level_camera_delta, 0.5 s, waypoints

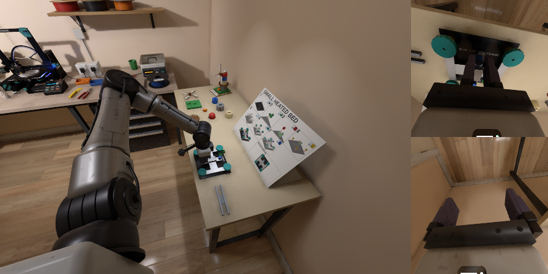R 218 524 -141, 0 100 0, -30 0 95, 94. L -12 609 467, 1 100 0, -24 0 97, 20. Base. Head 73 45. Camera 1462, 0 70 71, 100 0 0

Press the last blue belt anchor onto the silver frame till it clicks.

R500501500 L500512500500500500480 B500500500
